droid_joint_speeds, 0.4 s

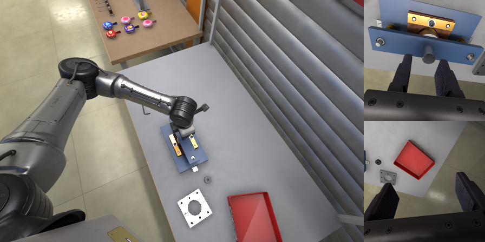R joints 99 73 -88 122 98 -97 49, 411 -358 426, 0 0 -100, 0 -100 0, 94. L joints 65 42 -91 117 64 -82 45, 411 155 174, 1 0 -100, -54 -84 0, 40. Torso joints 453. Base. Head 33 66. Camera 210 32 799, 34 22 -91, 54 -84 0

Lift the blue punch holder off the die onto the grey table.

[0.00, 0.00, 0.00, 0.00, 0.00, 0.00, 0.00, 0.00, -0.02, -0.02, -0.01, 0.02, -0.03, -0.01, 0.05, 0.58, 0.000, 0.000, 0.000, 0.000, 0.00, 0.00]
